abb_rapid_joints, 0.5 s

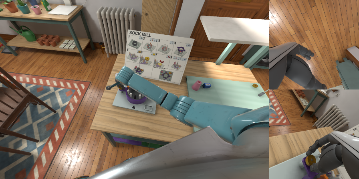R joints 35 9 -40 80 2 -71 43, 553 -101 855, -1 1 -100, 100 -6 -1, 3, tips 1 33 124, 29 58 126, 6 45 69. L joints -44 15 -2 64 2 -54 1, -259 381 640, -95 20 -25, -27 -9 96, 96, tips 15 12 123, 21 -106 124, 4 -106 125. Torso joints 380. Base. Head -21 54. Camera 113 -26 1427, 55 -21 -81, -36 -93 0
T_ROB_R: MoveAbsJ [35.2,9.3,-40.1,80.2,2.3,-71.2,43.2], vmax, fine, tool0;
T_ROB_R: g_MoveTo 3.4;
T_ROB_R: Set_thumb [1.2,32.7,124.3];
T_ROB_R: Set_index [28.5,57.6,125.7];
T_ROB_R: Set_middle [6.3,44.6,69.1];
T_ROB_L: MoveAbsJ [-43.9,15.1,-2.3,64.4,2.3,-54.0,0.7], vmax, fine, tool0;
T_ROB_L: g_MoveTo 96.0;
T_ROB_L: Set_thumb [15.2,12.0,123.1];
T_ROB_L: Set_index [21.2,-105.7,124.2];
T_ROB_L: Set_middle [4.1,-106.2,125.3];
Set_torso [380.1];
Set_base [0.0,0.0,0.0];
Set_head [-20.9,54.0];

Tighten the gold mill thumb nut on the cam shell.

T_ROB_R: g_MoveTo 0.0;
T_ROB_R: Set_thumb [14.9,37.2,122.7];
T_ROB_R: Set_index [19.1,53.3,123.3];
T_ROB_R: Set_middle [6.3,44.5,68.2];
